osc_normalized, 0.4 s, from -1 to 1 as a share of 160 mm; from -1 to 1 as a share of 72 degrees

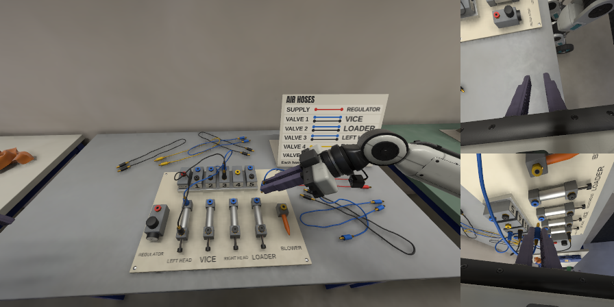R 407 -111 140, 15 69 -70, -94 32 13, 13. L 273 463 198, -2 -34 -94, -100 0 2, 27. Base. Head -1 44. Camera 152 -1 515, 72 -1 -69, -1 -100 0

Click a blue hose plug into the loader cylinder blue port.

[0.028, 0.050, -0.271, -0.015, -0.080, 0.071, 1.00, 0.000, 0.000, 0.000, 0.000, 0.000, 0.000, 0.58, 0.000, 0.000, 0.000, 0.000, 0.000]
